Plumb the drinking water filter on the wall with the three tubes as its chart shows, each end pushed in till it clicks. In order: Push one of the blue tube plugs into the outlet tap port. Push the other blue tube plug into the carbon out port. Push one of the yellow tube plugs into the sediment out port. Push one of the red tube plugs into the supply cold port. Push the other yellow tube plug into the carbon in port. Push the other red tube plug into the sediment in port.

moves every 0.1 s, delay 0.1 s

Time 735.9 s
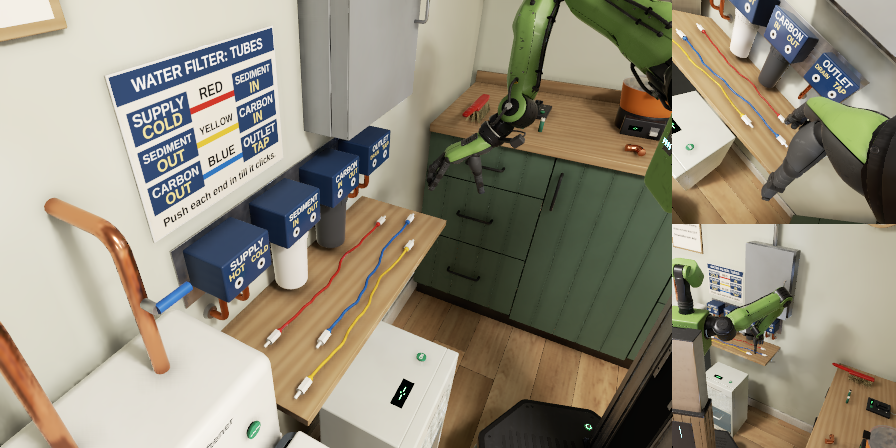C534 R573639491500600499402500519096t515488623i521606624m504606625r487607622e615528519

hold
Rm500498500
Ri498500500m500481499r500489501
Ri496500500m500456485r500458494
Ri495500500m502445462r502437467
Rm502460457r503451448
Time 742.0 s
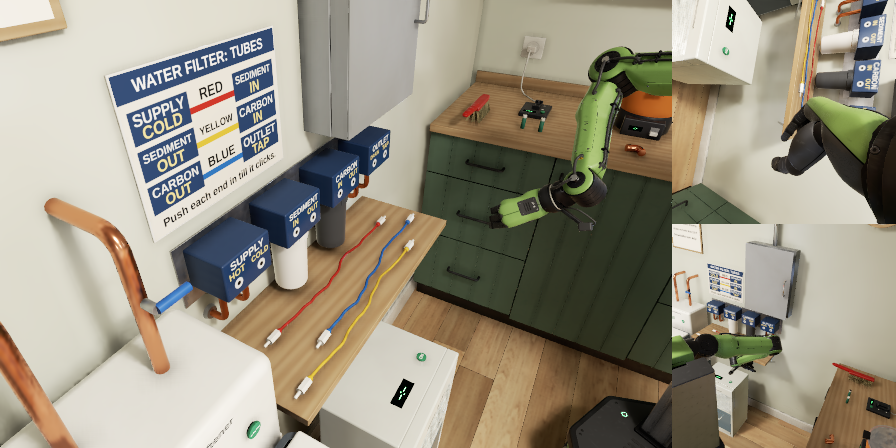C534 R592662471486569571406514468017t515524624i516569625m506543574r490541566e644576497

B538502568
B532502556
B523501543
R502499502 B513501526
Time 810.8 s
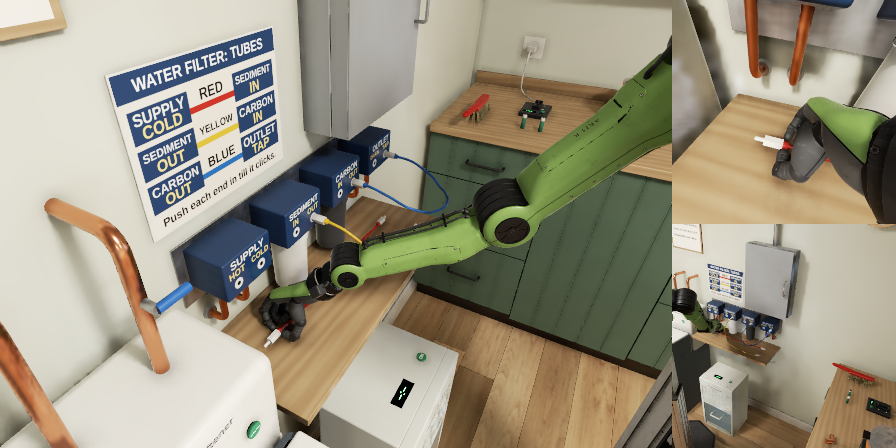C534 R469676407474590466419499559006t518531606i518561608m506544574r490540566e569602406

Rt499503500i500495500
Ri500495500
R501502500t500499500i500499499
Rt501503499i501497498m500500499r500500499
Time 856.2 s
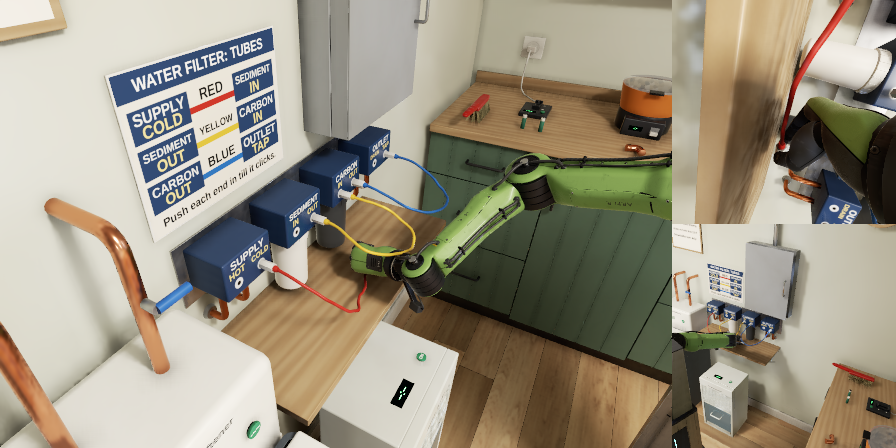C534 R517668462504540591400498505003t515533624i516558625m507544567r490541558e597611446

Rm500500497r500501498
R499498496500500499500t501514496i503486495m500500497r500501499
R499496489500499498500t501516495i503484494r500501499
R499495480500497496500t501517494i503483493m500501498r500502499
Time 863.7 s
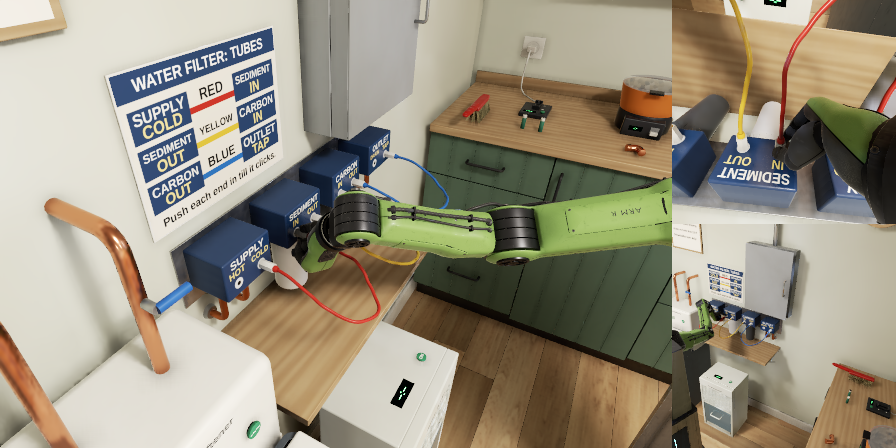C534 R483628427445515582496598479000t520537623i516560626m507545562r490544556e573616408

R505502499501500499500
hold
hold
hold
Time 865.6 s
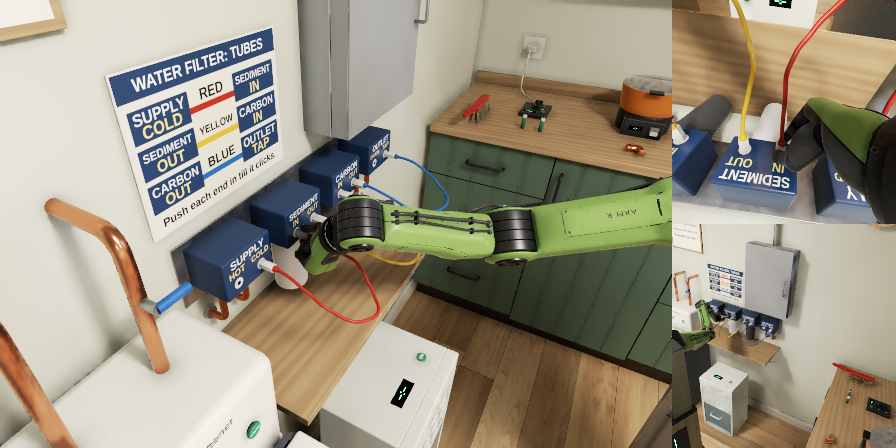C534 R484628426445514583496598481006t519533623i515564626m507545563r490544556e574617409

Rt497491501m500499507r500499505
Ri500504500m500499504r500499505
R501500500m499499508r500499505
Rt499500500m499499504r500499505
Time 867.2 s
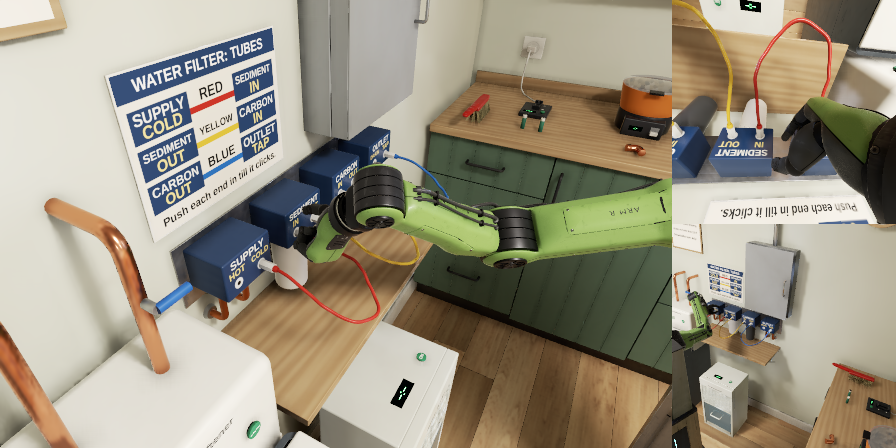C534 R488610412447518583478592467018t515524624i515570625m506544574r490540566e571614405

R516491488486516522500
R517492487485516523500
R518494487484515523500
R519495488484514523500
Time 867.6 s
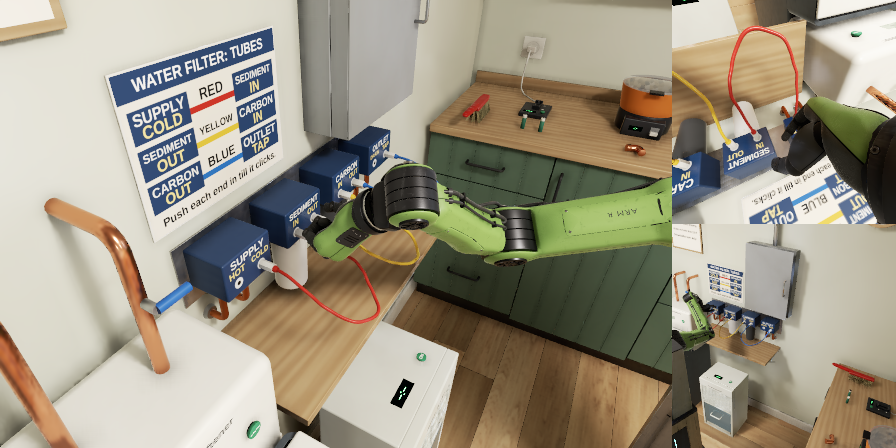C534 R497607406462523590439567457018t515524624i515570625m506544574r490540566e574616409

R520495489483514523500
R520495489482513523500
R520495489482512522500
R521496490481511522500
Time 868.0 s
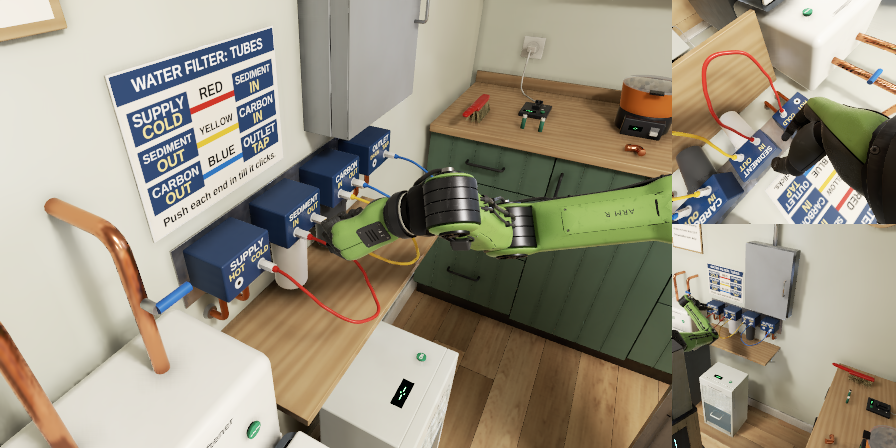C534 R505605402469534588415532457018t515524624i515570625m506544574r490540566e577617416

R522496491480511522500
R522496491480510522500
R522495492480510522500
R521496493480509520500
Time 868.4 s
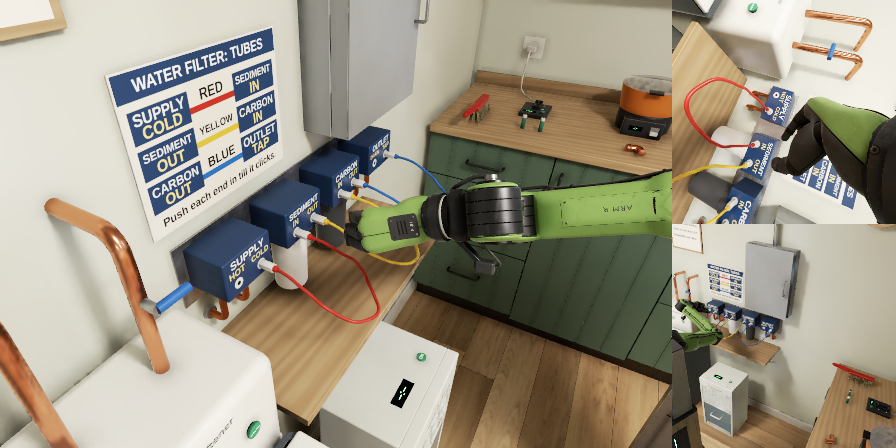C534 R513604399468547582406497465018t515524624i515570625m506544574r490540566e580615425

R519496494482507518500
R517497495484506515500
R513498496487505512500
R510498497490503508500
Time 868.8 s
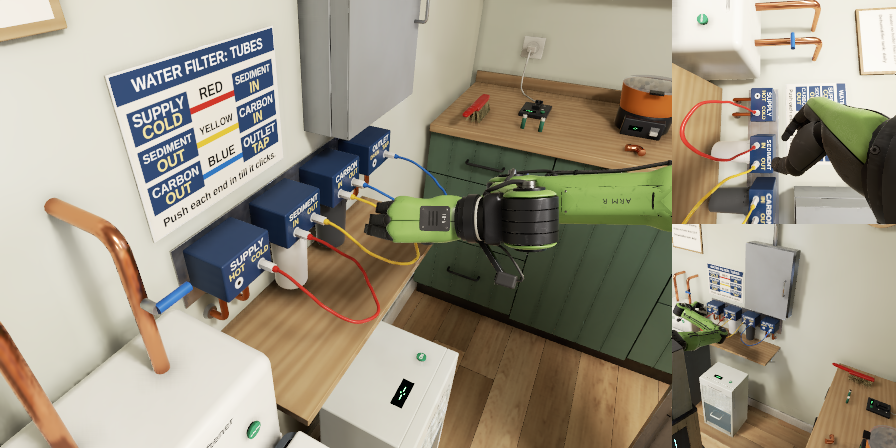C534 R520603396463558573408470477018t515524624i515570625m506544574r490540566e582610431

R505499498495502504500
hold
hold
hold
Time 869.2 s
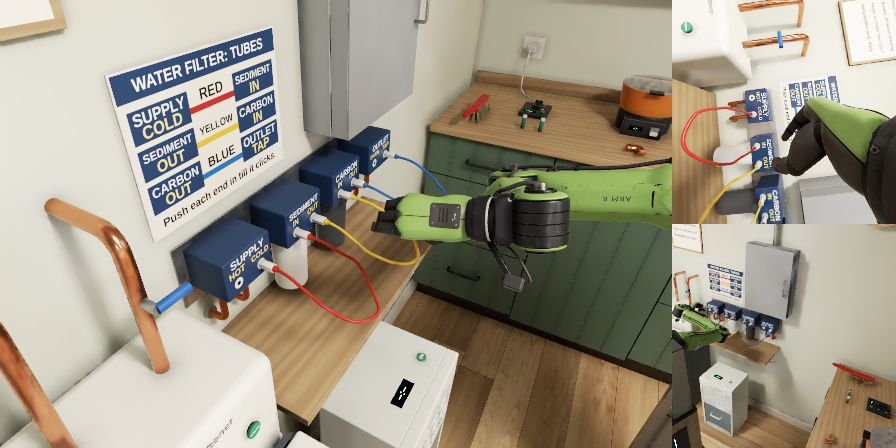C534 R521603396462560571408465480018t515524624i515570625m506544574r490540566e582609432

hold
hold
hold
hold
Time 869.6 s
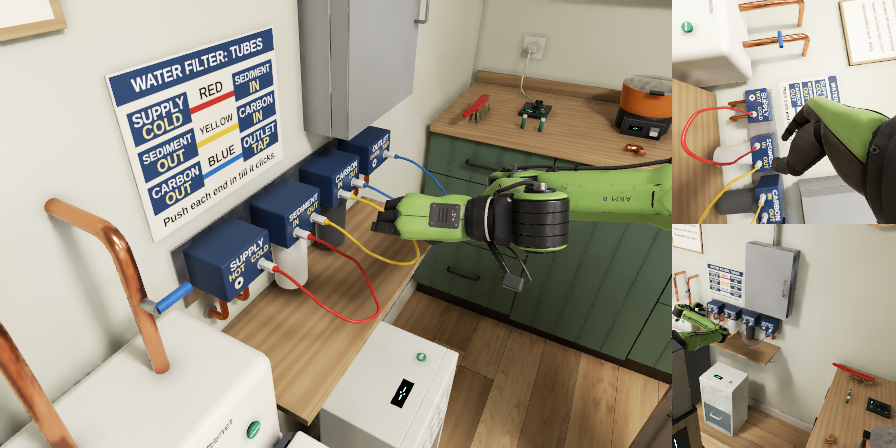C534 R521603396462560571408465480018t515524624i515570625m506544574r490540566e582609432

hold
hold
hold
hold
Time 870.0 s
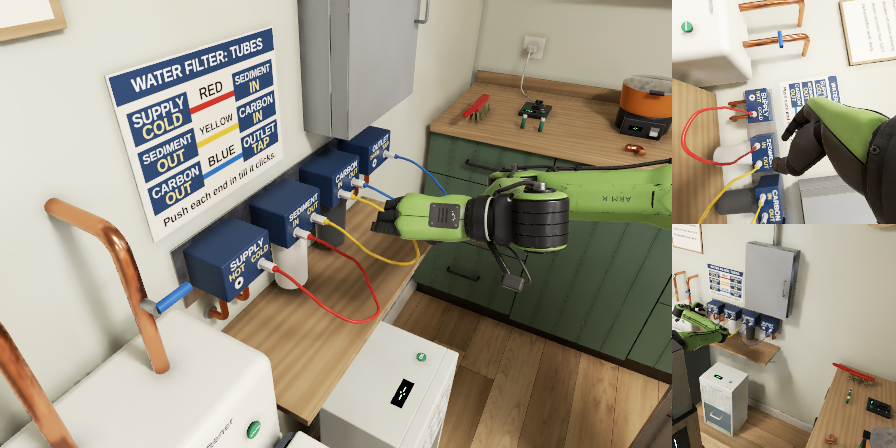C534 R521603396462560571408465480018t515524624i515570625m506544574r490540566e582609432

done
